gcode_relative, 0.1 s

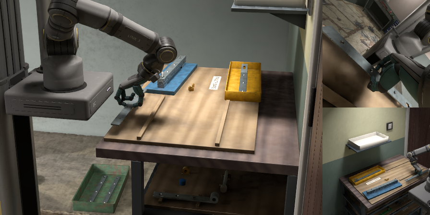R 304 -82 38, -2 0 -100, -100 4 2, 8, tips 14 22 92, 15 54 92, 5 30 60. Base. Camera 714 -1591 622, -19 92 -35, 98 20 0

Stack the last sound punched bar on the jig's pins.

G91 G1 X16.2 Y13.3 Z8.9 A0.4 B1.9 C-7.4 S0.0
